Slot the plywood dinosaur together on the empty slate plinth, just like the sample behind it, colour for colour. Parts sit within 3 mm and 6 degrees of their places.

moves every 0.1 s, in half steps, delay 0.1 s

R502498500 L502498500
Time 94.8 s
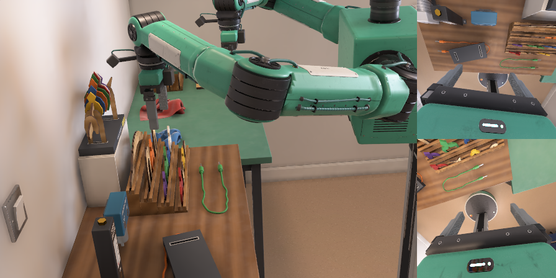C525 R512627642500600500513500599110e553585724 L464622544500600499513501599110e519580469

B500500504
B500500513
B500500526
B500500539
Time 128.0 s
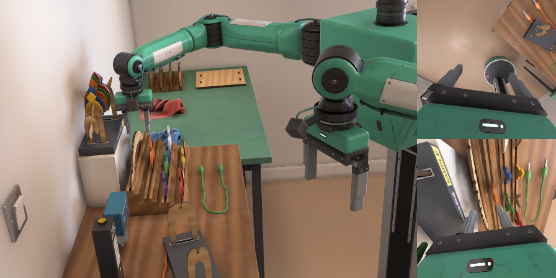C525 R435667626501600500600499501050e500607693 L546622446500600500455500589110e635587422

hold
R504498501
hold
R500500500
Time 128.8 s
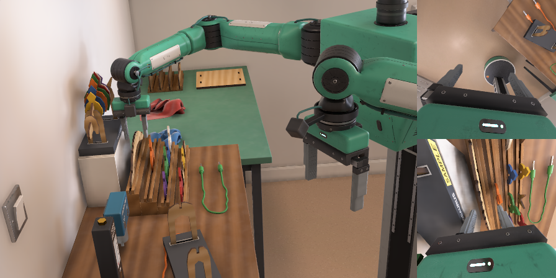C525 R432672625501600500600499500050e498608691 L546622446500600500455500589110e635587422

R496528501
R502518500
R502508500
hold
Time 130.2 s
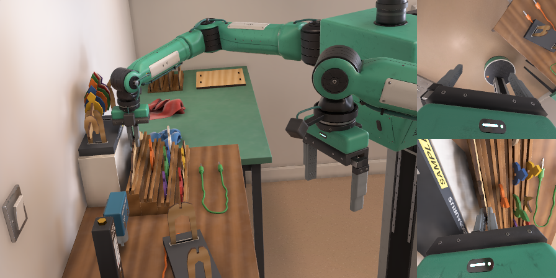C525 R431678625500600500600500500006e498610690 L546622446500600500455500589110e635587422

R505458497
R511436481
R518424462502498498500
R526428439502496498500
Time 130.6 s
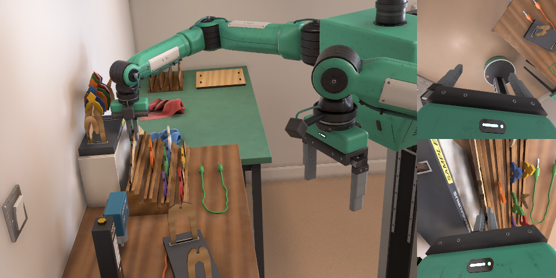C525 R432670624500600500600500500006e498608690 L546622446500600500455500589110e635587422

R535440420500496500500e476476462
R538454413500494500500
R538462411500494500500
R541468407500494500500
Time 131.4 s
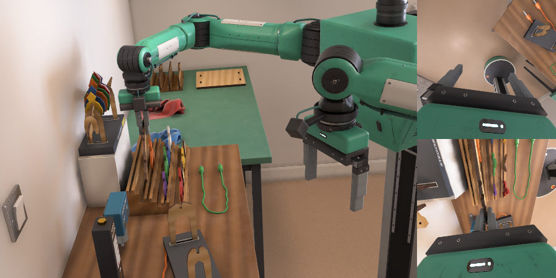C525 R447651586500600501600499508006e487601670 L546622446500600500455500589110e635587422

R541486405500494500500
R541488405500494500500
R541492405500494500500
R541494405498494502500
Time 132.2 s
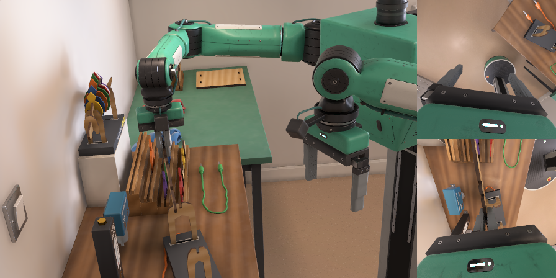C525 R464649543500600501599499517006e479598634 L546622446500600500455500589110e635587422

R539520409498494502500e507504408
R538528415500494502500
R534534424500494500500
R525540447498496500500
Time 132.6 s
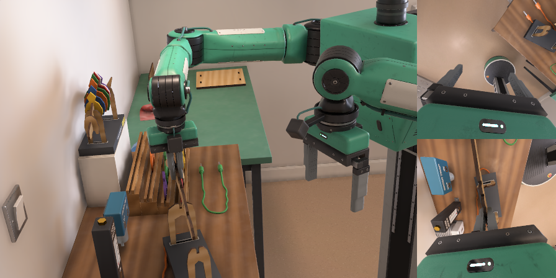C525 R472654522500600501598500522006e480599614 L546622446500600500455500589110e635586422

R515538470
R506528489
R503518496
R504512501
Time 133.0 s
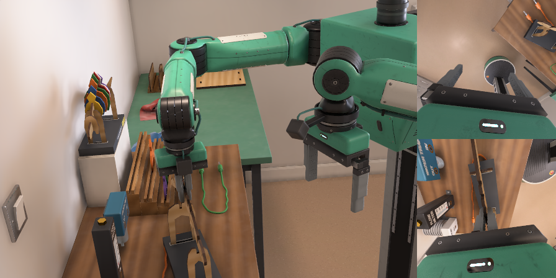C525 R476662513500600501597500523006e481604605 L546622446500600501455499589110e635586422

R504508503
hold
hold
hold
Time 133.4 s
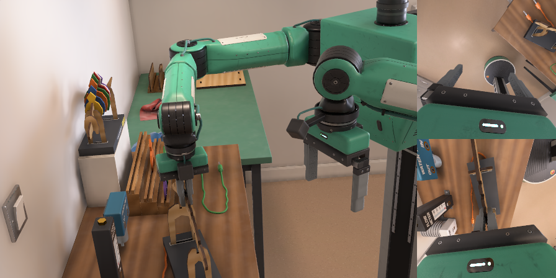C525 R476664512500600501597500523006e482605605 L546622446500600501455499589110e635586422

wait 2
R499498506
hold
R501498504500498500500
hold
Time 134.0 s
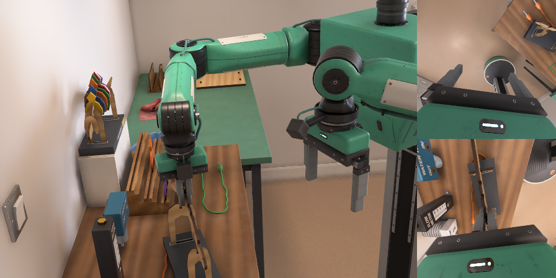C525 R476664513500600501597500524006e481605606 L546622446500600501455499589110e635586422

hold
hold
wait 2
R502514502
R502532502
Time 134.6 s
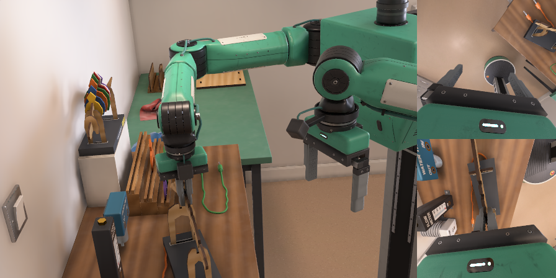C525 R476665513500600501597500524006e481605605 L546622446500600501455499589110e635586422

R502536502
R502530502
R502526502
R502524502
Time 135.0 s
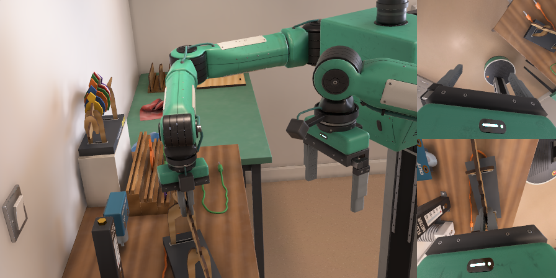C525 R476672512500600501597500524006e482609605 L546622446500600501455499589110e635586422

R501524504
R501522504
R500518502
R500512502
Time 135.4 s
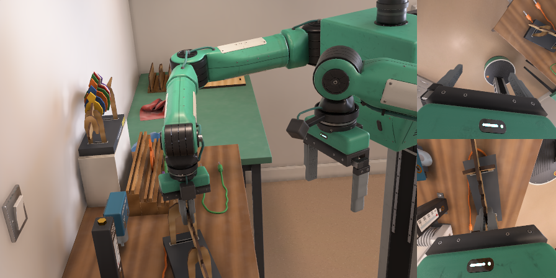C525 R476678513500600501597500524006e482612605 L546622446500600501455499589110e635586422

hold
R503504505
hold
hold
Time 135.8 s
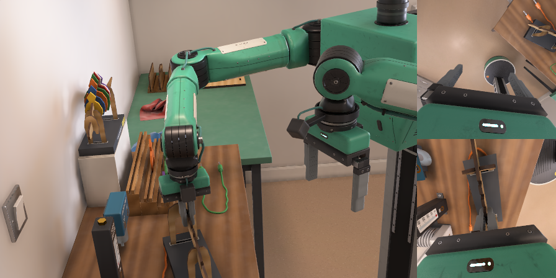C525 R476679512500600501597500524006e482612604 L546622446500600501455499589110e635586422

R501502504498500500510
R501498504498500500508
hold
hold
R502496502
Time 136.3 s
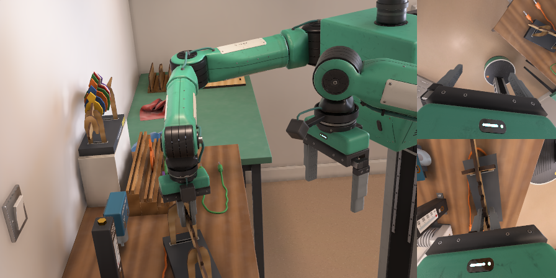C525 R476679513500600500597500524014e482613605 L546622446500600501455499589110e635586422

hold
hold
R502498502
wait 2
R502480502
R501462504
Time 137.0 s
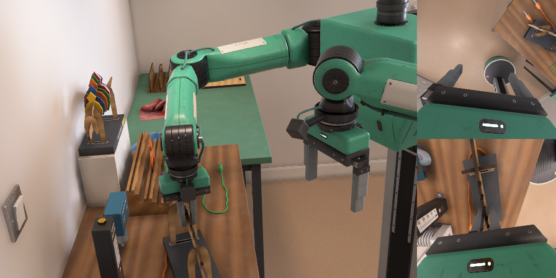C525 R476678513500600500597500524014e482612605 L546622446500600501455499589110e635586422

R501444508
R501436520500502500520
R498448550
R495464584500504498500
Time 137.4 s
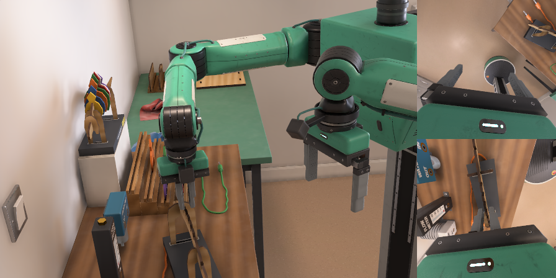C525 R476666515500600500597500524024e481607607 L546622445500600501455499589110e635586422

R492480604500506498500
R490490612500506500500
R492498612502506500500
R495500609502506498500e503498596
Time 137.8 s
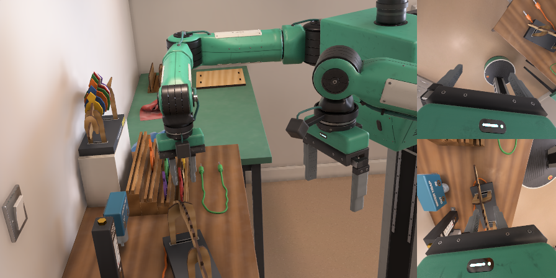C525 R474662538500600500598500520034e478605628 L546622446500600501455499589110e635586422

R495504609500506498500e510496603
R493506610500506500500
R492508612500506500500
R493508608500506498500
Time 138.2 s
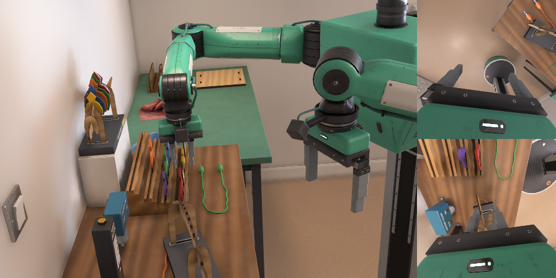C525 R473664562500600500599500515034e481604652 L546622446500600501455499589110e635588422

R495512611502506498500
R493512608502506500500
R493516606500506500500e543504588
R495518607500506498500
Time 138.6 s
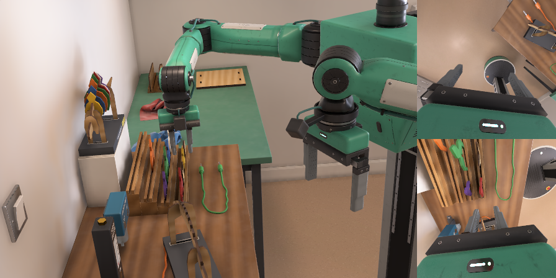C525 R471666586500600500599500510034e488606674 L546622446500600501455499589110e635587422

R493518606500506500500
R493520606500506500500
R494522604500506500500
R494526602502506500500
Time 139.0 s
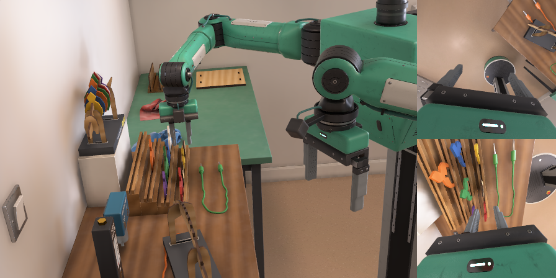C525 R469671610501600500600499506034e501608694 L546622446500600500455500589110e635587422

R494530602502506500500
R494534600500506500500
R494544590500506500500
R496552576500504500500
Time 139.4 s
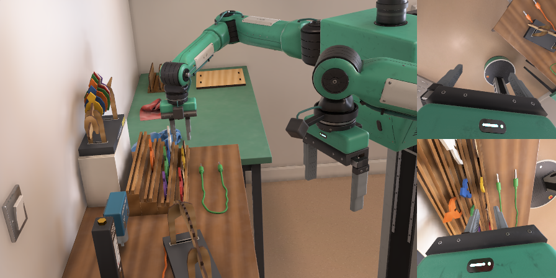C525 R468679632501600500600499501034e516609709 L546622446500600500455500589110e635587422

R499554546
R499550516
R502538502
R502524500
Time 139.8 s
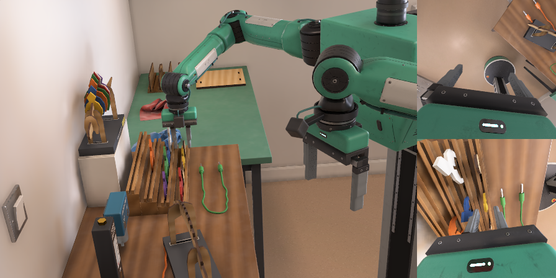C525 R467691641501600500600499500034e521610712 L546622446500600500455500589110e635587422

R502512500
R502506500
hold
R502500498
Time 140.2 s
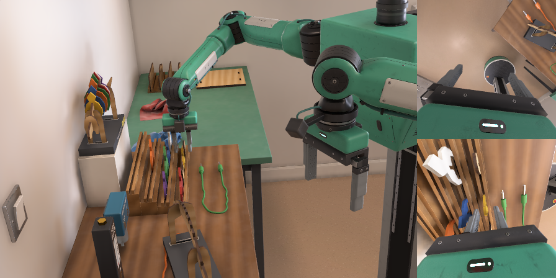C525 R467694641501600500600499500034e520611712 L546622446500600500455500589110e635587422

hold
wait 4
R502498498
hold
hold
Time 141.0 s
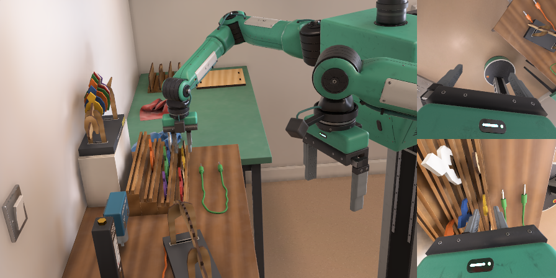C525 R467694641501600500600499500034e520611712 L546622446500600500455500589110e635587422

hold
R500500500
R498500500500502500466
hold
R500498500
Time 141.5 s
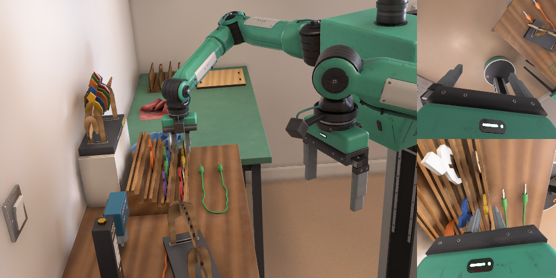C525 R467694640501600500600499499017e520611711 L546622446500600500455500589110e635587422

hold
hold
hold
R502480500
R502458498500498500500
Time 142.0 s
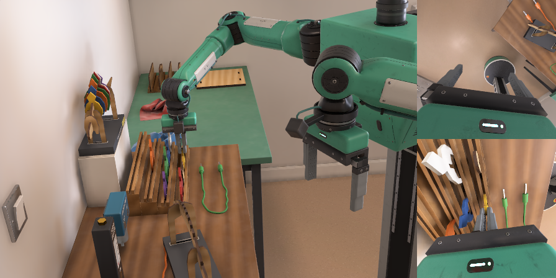C525 R467694640501600500600499499005e519611711 L546622446500600500455500589110e635587422

R504436488500494500500
R506418475500490500500
R507416455502484500500e475488482
R508424435500476500500e456486469
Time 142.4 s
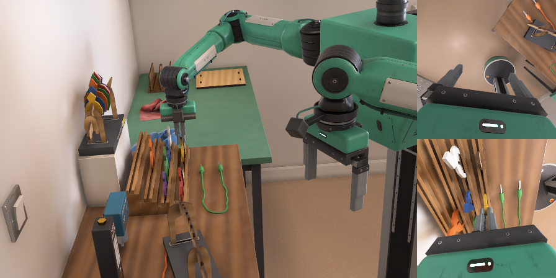C525 R467681638500600500600500503005e520609712 L546622446500600500455500589110e635587422

R509434420500472500500e446490457
R511442415500470500500e439492448
R512450411500468500500e441488440
R513454407500466500500e438486433
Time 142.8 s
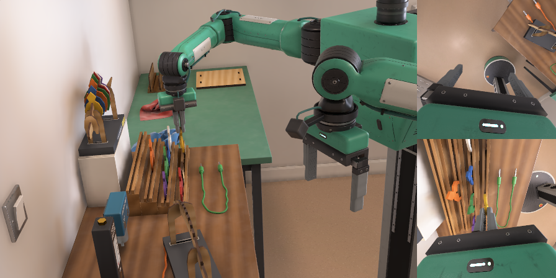C525 R468666621501600501597499524005e510607704 L546622446500600500455500589110e635586422

R513458405500464500500e437488425
R511462405500464500500e441486424
R511468405498466500500e444486416
R513470405500466500500e449484415
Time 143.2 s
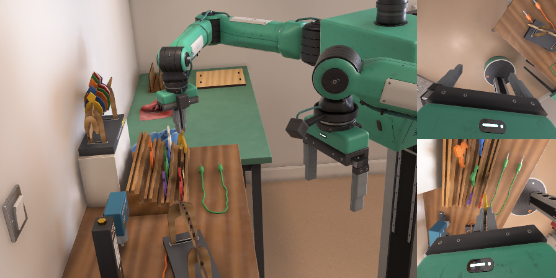C525 R470657599501600501587499549005e497604688 L546622446500600500455500589110e635587422

R513474403500464500500e452486409
R511476403498464500500e458488408
R511478405498466500500e464488407
R513480405500466500500e469488404
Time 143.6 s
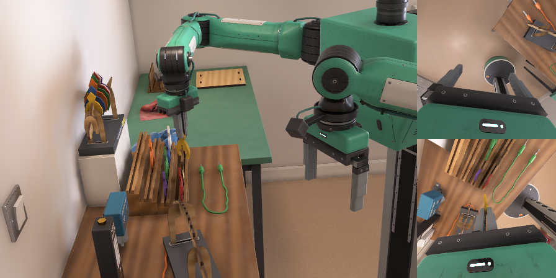C525 R473651577501600501571499571005e486600669 L546622446500600500455500589110e635586422

R513482405500464500500
R511484405498464502500
R511488405498464502500
R511490405500464500500
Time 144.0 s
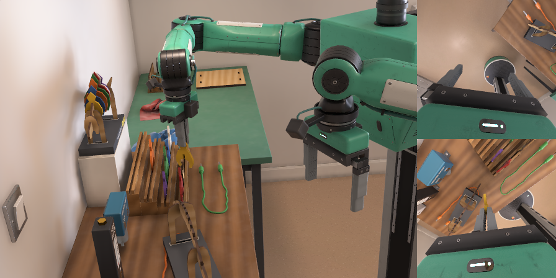C525 R475648555501600501549499587005e480598648 L546622446500600500455500589110e635587422

R511492405500466500500
R511494405498466500500
R511498407498464502500e507494406
R511500407498464502500
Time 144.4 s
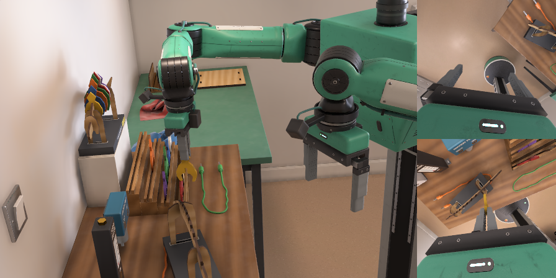C525 R477646533502600501523498597005e479597625 L546622446500600500455500589110e635587422

R511504405498466500500
R511512407500466500500
R510522410500466502500
R509530418498470502500
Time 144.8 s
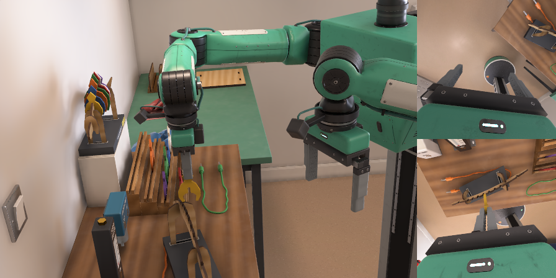C525 R479648511502600502496498600005e482597604 L546622446500600500455500589110e635587422

R507534440498478500500
R503532466498486500500
R500526486498492502500
R503520496
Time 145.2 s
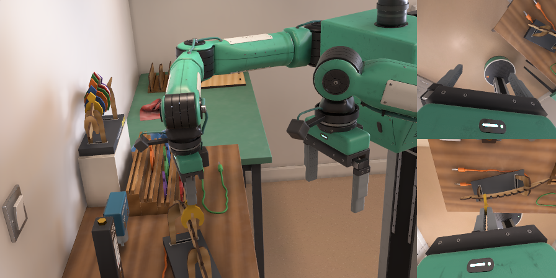C525 R480655497501600501478499598005e487601590 L546622445500600501455499589110e635587422

R502512500
R500508502500500500500
hold
hold
